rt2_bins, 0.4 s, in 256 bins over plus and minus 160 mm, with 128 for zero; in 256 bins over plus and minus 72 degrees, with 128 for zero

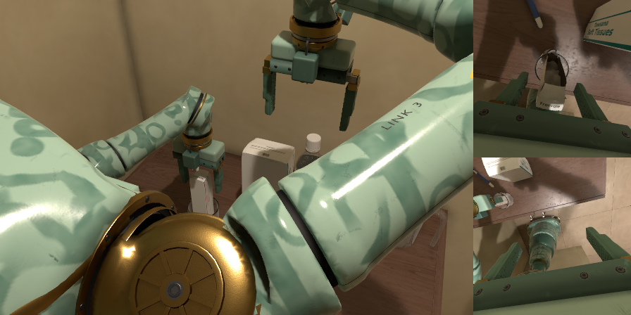R 436 -207 479, 0 0 -100, 0 -100 0, 110. L 524 50 170, 0 0 -100, -1 -100 0, 78. Camera -111 -337 835, 71 33 -63, 41 -91 -2

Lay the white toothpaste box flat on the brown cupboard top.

0 128 128 128 128 128 128 0 128 128 128 128 128 128 182
